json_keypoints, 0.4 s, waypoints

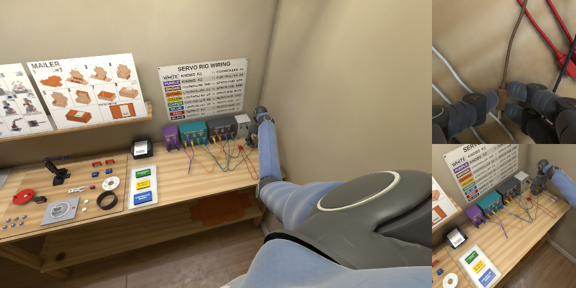R 741 -770 22, 0 0 -100, 84 54 0, 7, tips 0 -18 176, 15 12 178, -15 11 178. Base. Head -34 45. Camera 123 -53 944, 59 -39 -71, -55 -83 0
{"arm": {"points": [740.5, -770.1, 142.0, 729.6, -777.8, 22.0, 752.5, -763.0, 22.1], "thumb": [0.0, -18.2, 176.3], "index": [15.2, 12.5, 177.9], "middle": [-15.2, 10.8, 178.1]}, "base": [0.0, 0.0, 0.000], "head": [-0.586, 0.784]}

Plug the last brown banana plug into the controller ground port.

{"arm": {"points": [740.0, -770.1, 183.7, 732.6, -775.8, 63.6, 749.5, -765.1, 63.7], "thumb": [0.0, -9.6, 173.6], "index": [15.2, 6.8, 175.5], "middle": [-15.2, 4.3, 175.7]}, "head": [-0.584, 0.784]}
